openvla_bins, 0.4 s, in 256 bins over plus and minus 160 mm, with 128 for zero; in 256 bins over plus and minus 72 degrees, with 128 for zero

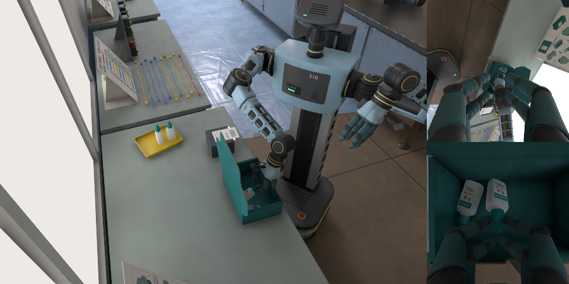R 187 178 1222, -27 76 58, -29 -64 71, 17, tips 18 -17 129, 19 16 130, -19 5 126, -19 -5 126. L 424 -6 953, -40 77 50, -70 10 -71, 26, tips 19 21 131, 19 -21 131, -19 -21 131, -19 20 131. Base. Camera 1820, -6 -73 -68

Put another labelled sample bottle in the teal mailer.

135 140 142 135 144 111 5 128 128 128 128 128 128 128 128 128 128 128 128 128 128 128 128 128 128 59 128 128 128 128 128 128 128 128 128 128 128 128 128 128 128
